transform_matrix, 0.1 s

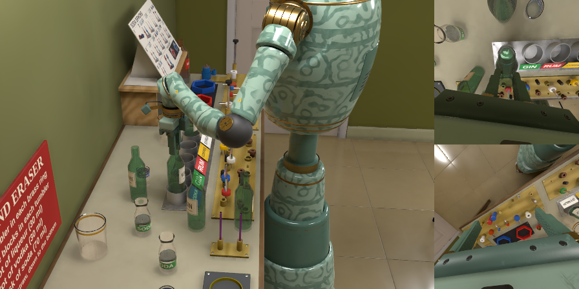R 256 -417 353, -1 0 -100, -1 100 0, 110. L 326 324 193, 0 0 -100, 8 -100 0, 25. Base. Camera -374 1547 1011, 36 -79 -50, -91 -42 1
right matrix: -1.000 -0.005 -0.009 0.256 -0.005 1.000 0.005 -0.417 0.009 0.005 -1.000 0.353; gripper: 0.110
left matrix: 0.997 0.078 -0.004 0.326 0.078 -0.997 -0.002 0.324 -0.004 0.001 -1.000 0.193; gripper: 0.025
base: 0.000 0.000 0.000

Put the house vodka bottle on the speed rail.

right matrix: -1.000 -0.005 -0.009 0.256 -0.005 1.000 0.005 -0.418 0.009 0.005 -1.000 0.353
left matrix: 0.997 0.078 -0.004 0.326 0.078 -0.997 -0.001 0.323 -0.004 0.000 -1.000 0.181; gripper: 0.015
